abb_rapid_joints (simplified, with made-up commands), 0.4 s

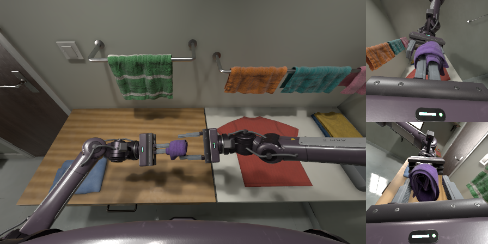R joints 83 59 -125 117 13 30 -154, 380 2 1093, 0 99 -14, 83 7 56, 62. L joints 0 33 -15 103 -66 37 169, 377 30 1088, -1 -99 14, -90 -6 -43, 4. Torso joints 850. Base. Head 0 52. Camera 130 0 1554, 61 0 -79, 0 -100 0
T_ROB_R: MoveAbsJ [83.0,58.6,-125.4,117.3,13.3,30.3,-154.5], v10, fine, tool0;
T_ROB_R: g_MoveTo 62.0;
T_ROB_L: MoveAbsJ [0.3,33.0,-14.6,102.7,-66.2,37.1,169.5], v10, fine, tool0;
T_ROB_L: g_MoveTo 3.8;
Set_torso [849.7];
Set_base [0.0,0.0,0.0];
Set_head [0.1,52.0];

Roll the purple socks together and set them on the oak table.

T_ROB_R: MoveAbsJ [82.9,58.8,-125.6,117.6,13.3,30.2,-155.4], v10, fine, tool0;
T_ROB_R: g_MoveTo 49.0;
T_ROB_L: MoveAbsJ [0.4,33.0,-14.6,102.7,-66.2,37.1,169.5], v10, fine, tool0;
T_ROB_L: g_MoveTo 0.2;
Set_base [0.1,0.1,0.0];
Set_head [0.1,51.9];
